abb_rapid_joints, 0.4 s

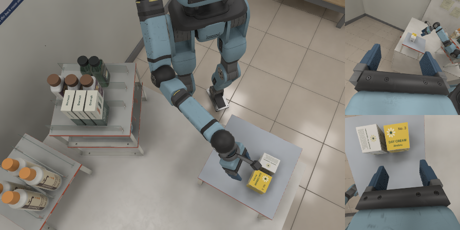R joints 40 5 -20 73 29 -80 -28, 771 -141 288, 41 34 -85, 72 -69 8, 75. L joints -7 31 56 138 -87 79 -15, 363 482 579, 84 -50 -19, -50 -86 8, 94. Torso joints 566. Camera 912 -374 1296, -38 5 -92, 27 96 -6
T_ROB_R: MoveAbsJ [40.3,5.0,-19.7,73.4,28.5,-79.7,-28.3], vmax, fine, tool0;
T_ROB_R: g_MoveTo 75.0;
T_ROB_L: MoveAbsJ [-7.3,30.6,56.3,138.3,-86.5,78.8,-15.2], vmax, fine, tool0;
T_ROB_L: g_MoveTo 94.0;
Set_torso [566.2];

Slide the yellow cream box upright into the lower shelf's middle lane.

T_ROB_R: MoveAbsJ [38.3,3.7,-18.0,71.0,29.9,-76.2,-27.0], vmax, fine, tool0;
